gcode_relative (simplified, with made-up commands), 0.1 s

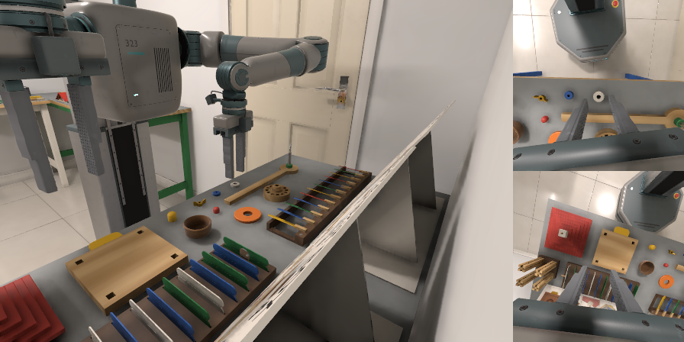R 443 -421 213, 0 0 -100, 0 100 0, 50. L 401 19 51, 0 0 -100, -2 100 0, 46. Base. Camera 809 -586 356, -45 81 -39, 87 49 2

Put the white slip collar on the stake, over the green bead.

T2 G91 G1 X0.0 Y0.3 Z-9.7
